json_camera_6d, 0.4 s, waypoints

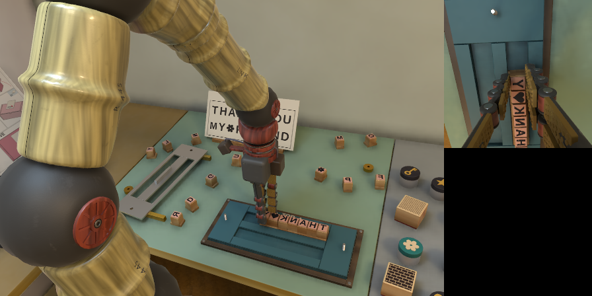R 97 145 873, 12 81 57, 41 -56 71, 21. Base. Camera 675, -11 -81 -57
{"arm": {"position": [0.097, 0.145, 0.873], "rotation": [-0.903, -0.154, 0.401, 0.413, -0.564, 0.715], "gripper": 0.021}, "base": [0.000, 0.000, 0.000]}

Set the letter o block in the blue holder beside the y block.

{"arm": {"position": [0.096, 0.146, 0.874], "rotation": [-0.905, -0.151, 0.399, 0.410, -0.563, 0.718], "gripper": 0.032}, "base": [0.000, 0.000, 0.000]}
